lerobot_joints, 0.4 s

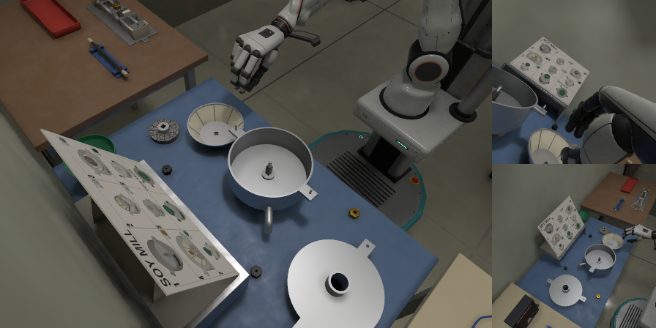R joints 59 14 124 74 70 -153, 526 -315 175, 54 7 -84, 83 10 55, 28, tips 21 42 177, 33 91 178, 9 91 178, -14 57 94, -30 55 84. Torso joints 415. Base. Camera 1032 284 888, -37 -42 -83, -78 62 4
{"j1.pos": 59.3, "j2.pos": 13.9, "j3.pos": 124.0, "j4.pos": 74.1, "j5.pos": 70.2, "j6.pos": -153.5, "grip.pos": 20, "thumb_x.pos": 21.2, "thumb_y.pos": 41.9, "thumb_z.pos": 176.6, "index_x.pos": 33.4, "index_y.pos": 90.7, "index_z.pos": 178.0, "middle_x.pos": 8.7, "middle_y.pos": 90.9, "middle_z.pos": 177.6, "ring_x.pos": -13.8, "ring_y.pos": 56.9, "ring_z.pos": 93.9, "little_x.pos": -30.3, "little_y.pos": 55.1, "little_z.pos": 84.4, "t1.pos": 415.0, "forward.pos": 0.0, "left.pos": 0.0, "turn_left.pos": 0.0}

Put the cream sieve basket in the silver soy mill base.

{"j1.pos": 60.7, "j2.pos": 15.5, "j3.pos": 121.8, "j4.pos": 73.9, "j5.pos": 68.7, "j6.pos": -152.3, "grip.pos": 20, "thumb_x.pos": 21.2, "thumb_y.pos": 42.0, "thumb_z.pos": 176.6, "index_x.pos": 33.4, "index_y.pos": 90.8, "index_z.pos": 178.0, "middle_x.pos": 8.7, "middle_y.pos": 91.0, "middle_z.pos": 177.6, "ring_x.pos": -13.8, "ring_y.pos": 56.9, "ring_z.pos": 94.1, "little_x.pos": -30.1, "little_y.pos": 55.0, "little_z.pos": 84.4, "t1.pos": 415.0, "forward.pos": -0.1, "left.pos": 0.1, "turn_left.pos": 0.0}
